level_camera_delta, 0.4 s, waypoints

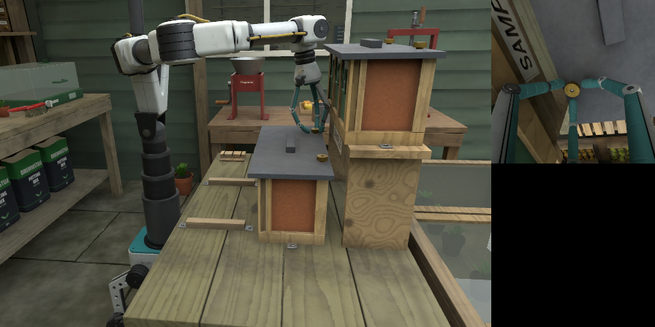R 209 293 1059, 18 98 2, -58 10 81, 33, tips 0 -23 200, 19 11 199, -21 12 199. Base. Camera 500, -1 36 93, 100 2 0

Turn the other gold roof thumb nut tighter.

R501502500500500500475t500508500i493496500m508495501 B500500500
